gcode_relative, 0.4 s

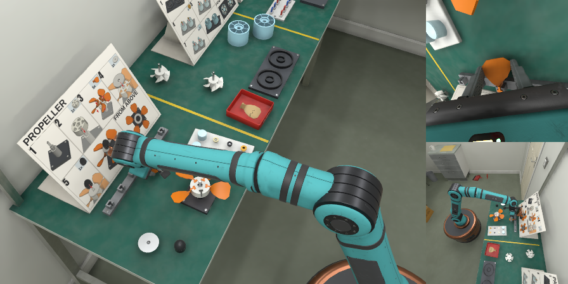R 871 -16 831, 3 -41 -91, -8 91 -42, 51. Camera 395 512 1920, 27 -52 -81, -87 -49 2

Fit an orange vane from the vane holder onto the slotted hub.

G91 G1 X0.6 Y0.4 Z5.4 A0.0 B0.0 C0.0 S40.6
